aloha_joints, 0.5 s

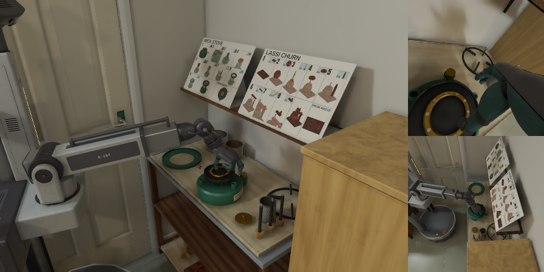R joints 6 97 106 -10 -65 31, 730 -83 156, 0 13 -99, 84 -54 -7, 86, tips 15 -3 122, 24 97 121, 6 99 123, -9 31 78, -18 32 70. Torso joints 589. Base. Camera 290 -1097 845, 28 86 -43, 95 -33 -3
[0.108, 1.693, 0.106, -0.179, -1.136, 0.537, 0.92, 0.015, -0.003, 0.122, 0.024, 0.097, 0.121, 0.006, 0.099, 0.123, -0.009, 0.031, 0.078, -0.018, 0.032, 0.070, 0.589, 0.000, 0.000, 0.000]

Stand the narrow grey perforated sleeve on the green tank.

[0.256, 1.707, 0.032, -0.110, -1.053, 0.580, 0.92, 0.015, -0.002, 0.122, 0.024, 0.097, 0.121, 0.006, 0.099, 0.123, -0.009, 0.031, 0.078, -0.018, 0.033, 0.071, 0.589, 0.000, 0.000, 0.000]
